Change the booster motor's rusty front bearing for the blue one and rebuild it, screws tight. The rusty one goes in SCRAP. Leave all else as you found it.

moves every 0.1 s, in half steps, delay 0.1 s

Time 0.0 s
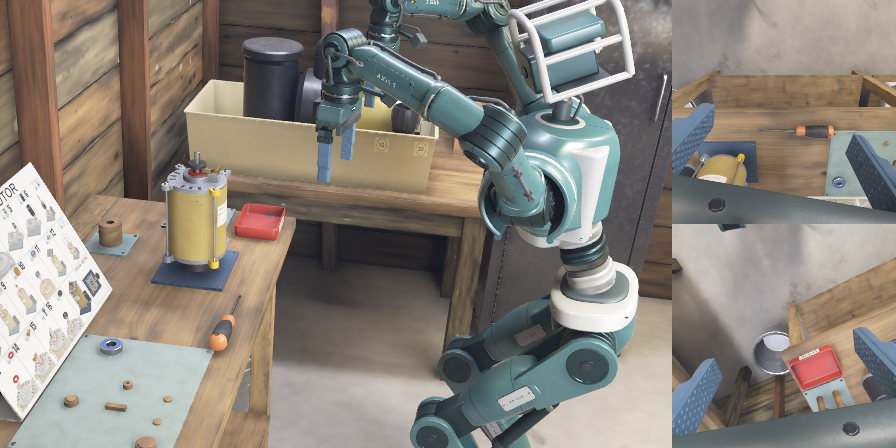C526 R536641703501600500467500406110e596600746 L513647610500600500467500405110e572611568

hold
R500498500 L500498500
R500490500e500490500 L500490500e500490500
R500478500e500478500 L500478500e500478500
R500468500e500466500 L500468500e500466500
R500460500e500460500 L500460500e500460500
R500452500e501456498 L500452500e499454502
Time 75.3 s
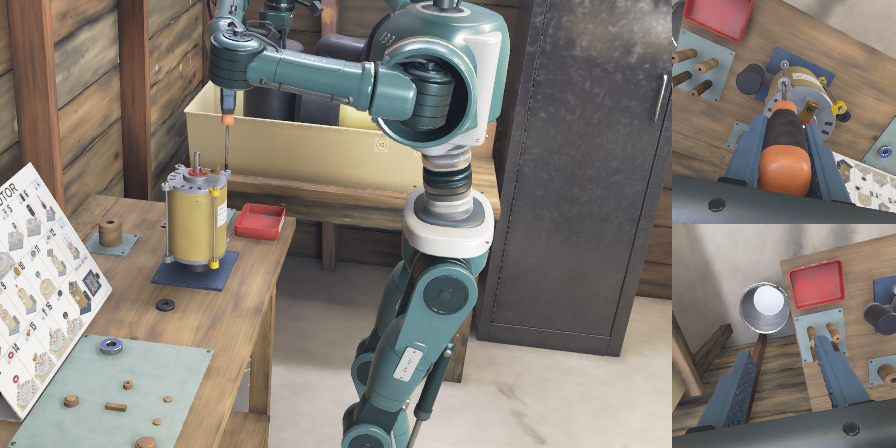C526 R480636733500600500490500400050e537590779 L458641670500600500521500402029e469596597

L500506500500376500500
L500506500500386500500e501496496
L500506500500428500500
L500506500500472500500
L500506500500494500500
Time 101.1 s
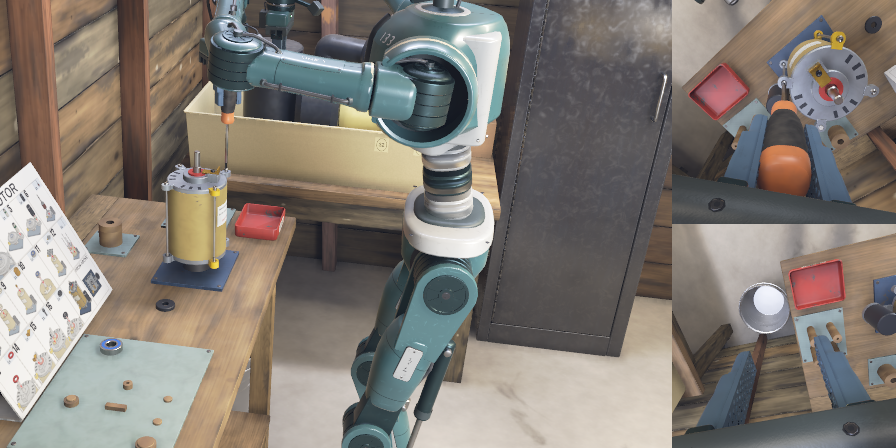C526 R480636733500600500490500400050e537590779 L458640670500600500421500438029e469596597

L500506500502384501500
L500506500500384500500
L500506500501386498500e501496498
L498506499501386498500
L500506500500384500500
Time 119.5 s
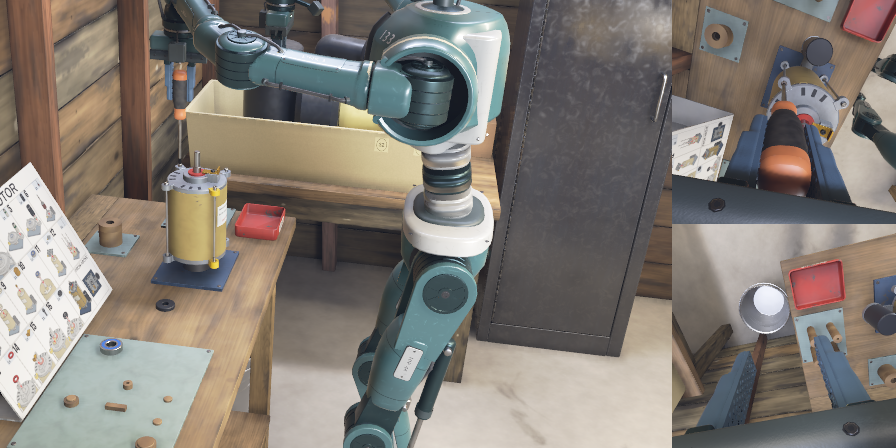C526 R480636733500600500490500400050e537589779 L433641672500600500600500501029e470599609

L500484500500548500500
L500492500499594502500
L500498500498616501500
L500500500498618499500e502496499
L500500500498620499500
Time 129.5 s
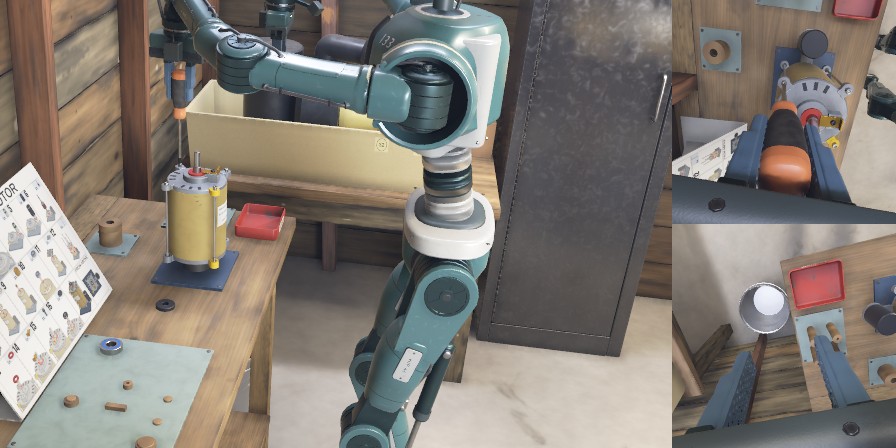C526 R480636733500600500490500400050e537590779 L433640673500600500599500487029e471600610

hold
hold
L498494499
L500486500500506500500
L500486500500548500500
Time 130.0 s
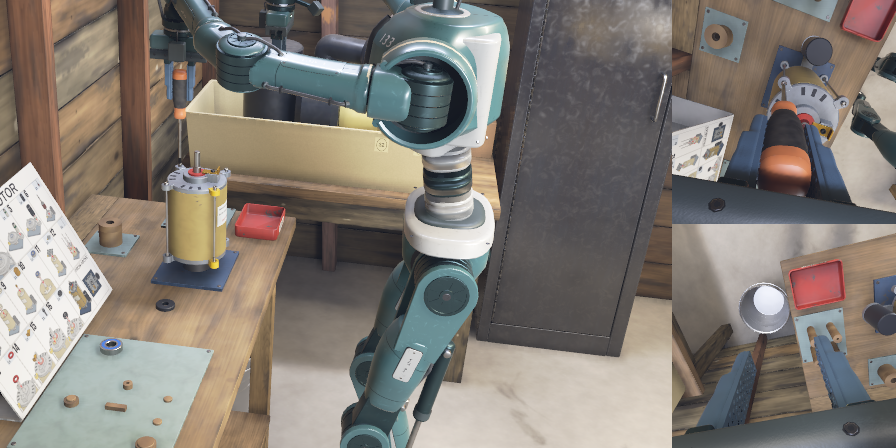C526 R480636733500600500490500400050e537590779 L433640673500600500600500500029e470600609

L500492500499592502500
L500498500499614502500
L500500500498618499500
L500500500498620499500e502494499
L500500500500620500500
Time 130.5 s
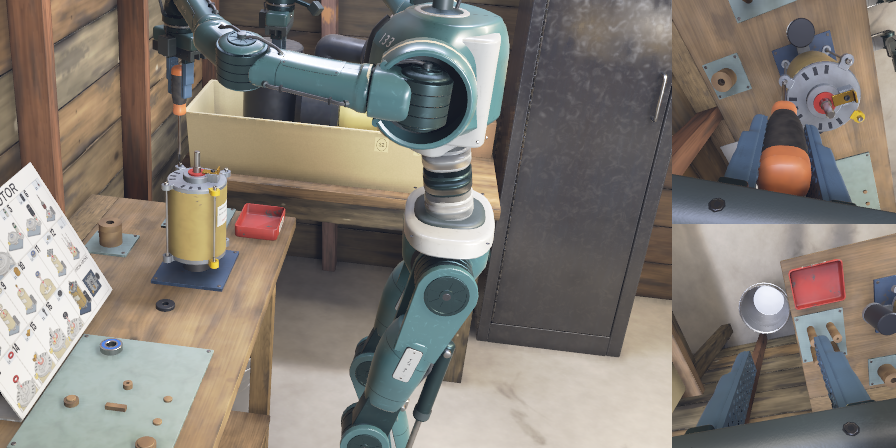C526 R480636733500600500490500400050e537590779 L433638672500600500572500431029e471599610

L501498498500620500500
L500498500500620500500e501494498
L500500500499620502500
L500500500498618501500
L500500500498618501500
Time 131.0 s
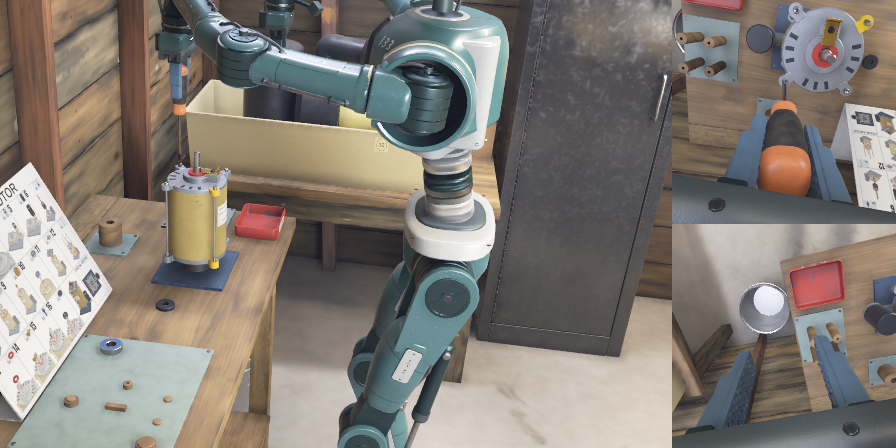C526 R480636733500600500490500400050e537591779 L433638672500600501472500404029e471598609

L500500500498620499500e499496502
L500500500500620500500
L500500500500620500500
L500502500500620500500
L500500500499620502500e501494498
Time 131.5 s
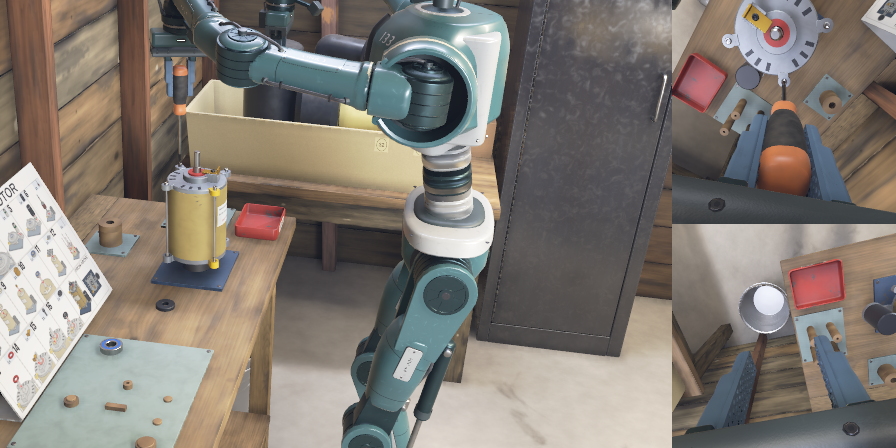C526 R480636733500600500490500400050e537590779 L433638672500600500402500480029e471598609

L500500500499618502500
L500500500498620501500
L500500500498620499500
L500504500500620500500e498498501
L500502500500618500500
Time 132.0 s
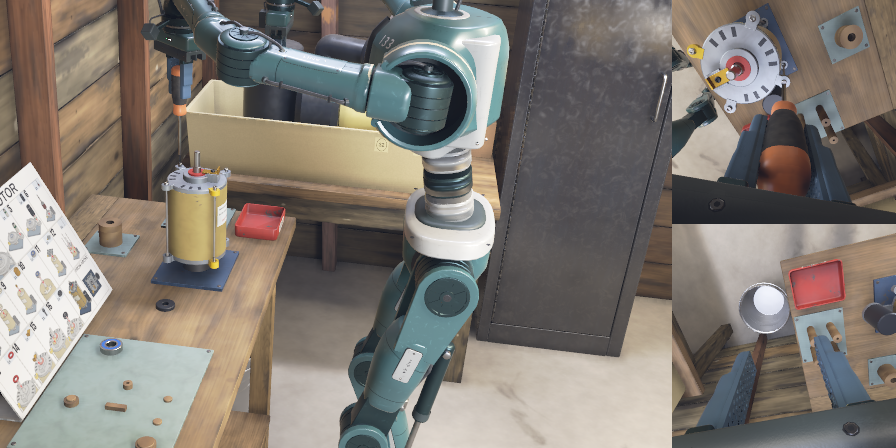C526 R480636733500600500490500400050e537591779 L433639672500600499437501577029e471598610

L500504500499610502500
L502510501500572500500
L500512500500520500500
L500510500500460500500
L500506500500412500500e500498500
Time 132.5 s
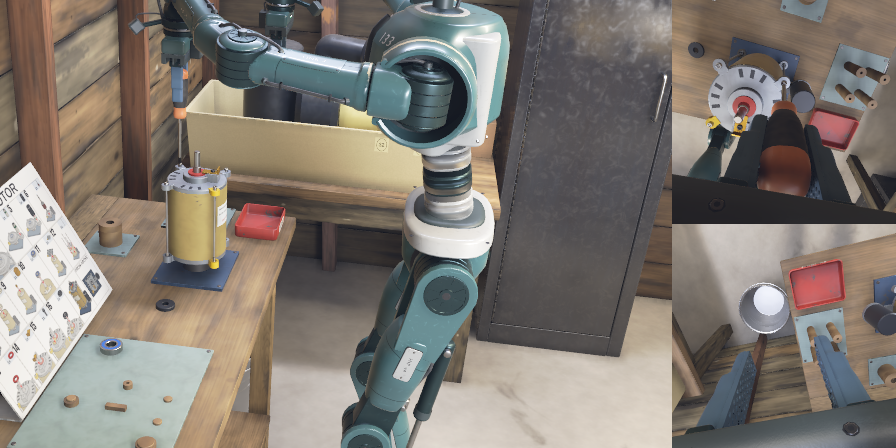C526 R480636733500600500490500400050e537590779 L433640672500600500505500600029e470599609

L500506500501390498500
L498506499501386498500
L500506500501386498500
L500506500500386500500e501502498
L500506500500384500500
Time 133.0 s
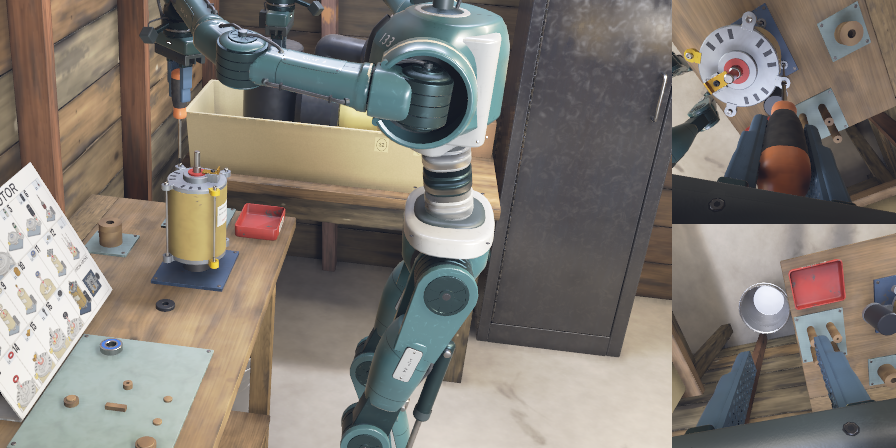C526 R480636733500600500490500400050e537590779 L433640672500600500425500566029e470599609

L498506499502384499500
L498506499502384499500
L500506500501384498500e500502500
L500506500500384500500
L500506500500386500500
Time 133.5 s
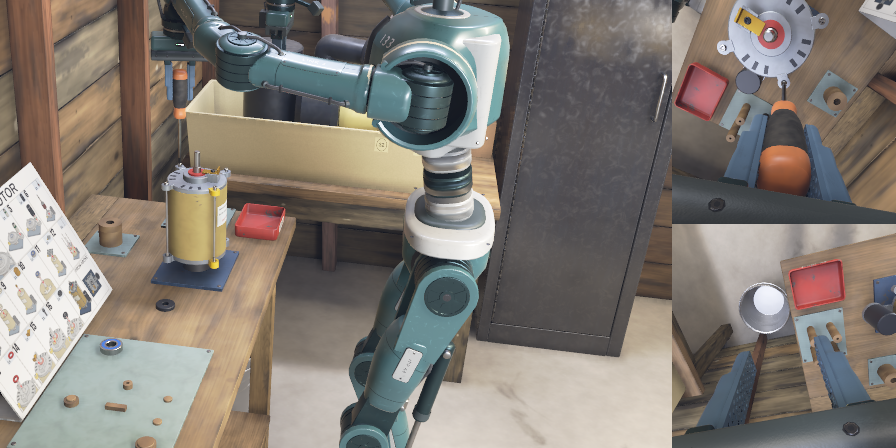C526 R480636733500600500490500400050e537590779 L433640672500600500405500469029e470599609

L498506499502384499500
L498506499502384499500e498500499
L498506499501386498500
L500506500500386500500
L500506500500384500500
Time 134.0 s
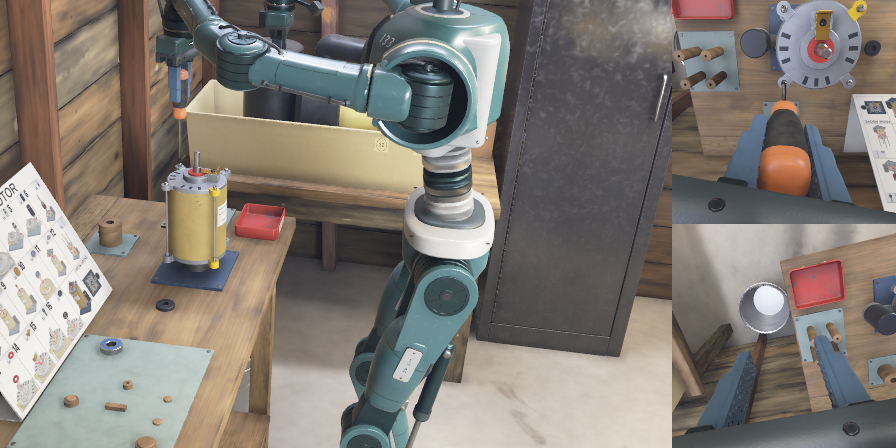C526 R480636733500600500490500400050e537590779 L433640672500600500477500403029e470599609

L498506499502384501500
L498506499502384499500e498500499
L498506499501386498500
L500506500500386500500
L500506500500392500500
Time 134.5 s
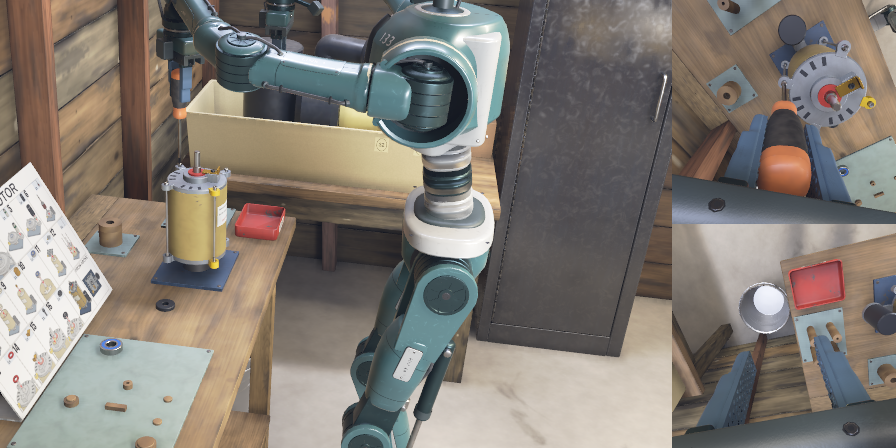C526 R480635733500600500490500400050e537590779 L433640672500600500572500430029e470600609

L498506499500430500500
L498506499500472500500
hold
L498506499500498500500
L498504499
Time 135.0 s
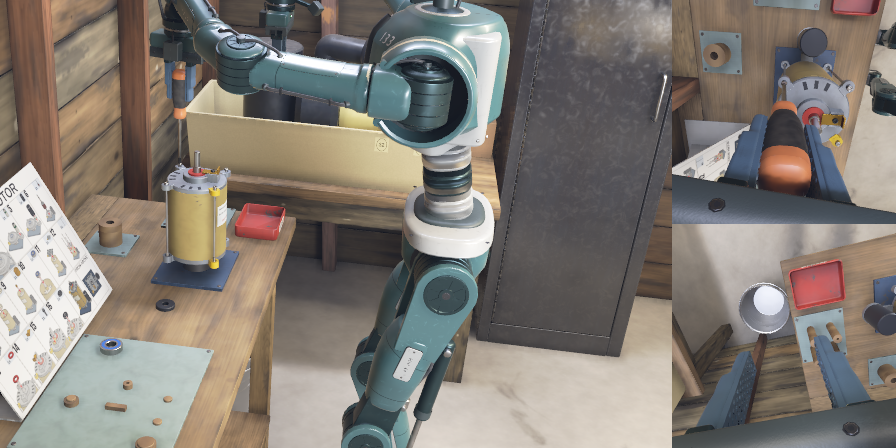C526 R480636733500600500490500400050e537590779 L433640672499600500597500474029e470601609

L498496499
L500484500500506500500
L500476500500546500500
L500474500499590502500
L500476500498612501500e503476505
